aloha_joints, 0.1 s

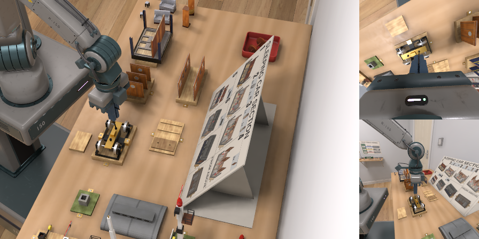R joints 48 9 50 121 -8 53 5, 439 -16 105, 0 0 -100, -2 100 0, 2. Torso joints 385. Camera 1103 -671 1190, -36 52 -77, 83 55 -1
[0.845, 0.152, 0.864, 2.118, -0.139, 0.925, 0.081, 0.02, 0.385]

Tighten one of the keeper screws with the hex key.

[0.769, 0.138, 0.773, 2.122, -0.110, 0.914, 0.565, 0.00, 0.385]
